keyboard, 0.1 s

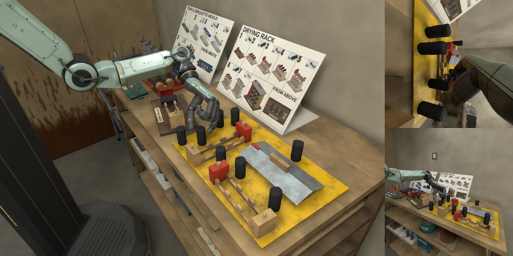R -26 578 753, -27 71 -65, 92 0 -39, 28, tips 20 23 149, 20 89 150, 8 52 89, -14 48 79. Base. Camera 656, -6 61 79, 100 9 0

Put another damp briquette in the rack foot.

> x3 thumb 0 4 0 index 0 -2 0
